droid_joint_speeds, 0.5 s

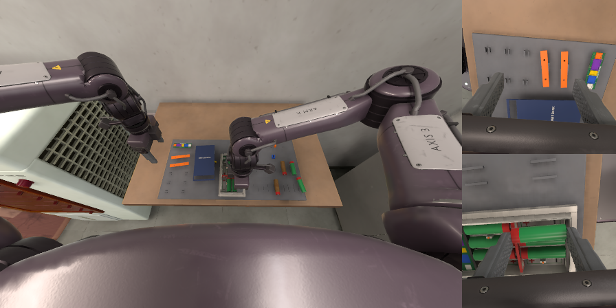R joints 93 18 -110 116 -72 -10 97, 353 -33 59, 7 0 -100, -100 1 -7, 63. L joints 122 56 -128 115 -73 12 54, 433 270 158, 0 0 -100, 100 -2 0, 80. Torso joints 810. Base. Head 0 58. Camera 125 2 626, 53 0 -85, 0 -100 0

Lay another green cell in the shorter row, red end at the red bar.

[-0.05, 0.00, -0.02, -0.07, 0.03, 0.04, -0.08, 0.47, 0.00, 0.00, 0.00, 0.00, 0.00, 0.00, 0.00, 0.27, 0.000, 0.000, 0.000, 0.000, 0.00, 0.00]
